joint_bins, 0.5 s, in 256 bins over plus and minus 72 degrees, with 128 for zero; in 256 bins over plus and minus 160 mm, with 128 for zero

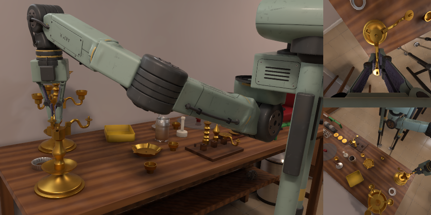R joints -76 107 75 81 72 109 39, 678 288 236, -4 -4 -100, -76 -64 5, 7. Torso joints 597. Base. Camera 42 813 467, 49 -84 -24, -85 -52 6

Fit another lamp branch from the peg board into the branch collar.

125 130 136 133 125 119 128 0 127 128 128 128
